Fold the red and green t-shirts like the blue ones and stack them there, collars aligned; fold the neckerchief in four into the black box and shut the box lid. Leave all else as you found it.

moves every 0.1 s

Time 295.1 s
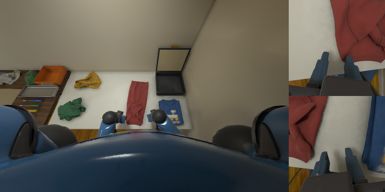C563 R513681298491596526595500531033e570646227 L458682296509596525594499467033e435640205 E500563

R491502499500486501500 L503501500500514500500
R493501500500490500503 L503501500500511500503
R494501500500491500500 L502501500500509500500
R494501500500491500500 L502501500501509500500
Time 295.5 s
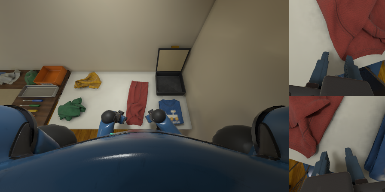C563 R509682298486596524588501548033e569647228 L459683296514596523587499450036e437640205 E500563

R494501499500491501500 L502501500501510499500
R494501499500490501500 L502501500500510499500
R494501499501490500500 L502501500500509500500
R494501500501491500500 L502501500500510500500
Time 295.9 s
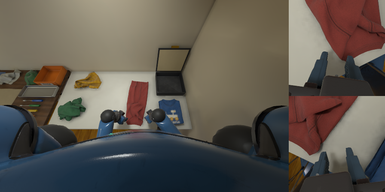C563 R507682298483596522581501559036e569647228 L460683297518596522580499439036e439641206 E500563

R494501500500491500500 L502501500500510500500
R494502500500490500500 L502501500500510500500
R494502500500490501500 L502501500500509499500
R494501500500491501500 L502501500500509499500
